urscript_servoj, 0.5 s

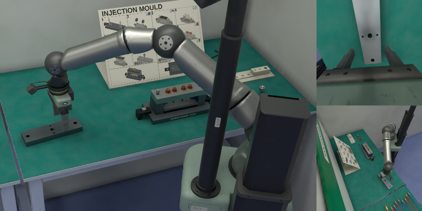R joints -65 56 29 65 -26 65 -30, 162 650 58, 0 0 -100, 83 55 0, 78. Torso joints 470. Base. Camera -1151 245 1173, 79 5 -61, 11 -99 7
servoj([-1.1311, 0.9784, 0.4984, 1.1359, -0.4528, 1.1356, -0.5253])
rq_move(74)
set_torso([0.470])
set_base([0.000, 0.000, 0.0000])

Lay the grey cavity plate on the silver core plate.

servoj([-1.1947, 1.0666, 0.4957, 0.9747, -0.4633, 1.1991, -0.5528])
set_base([0.000, 0.000, -0.0001])
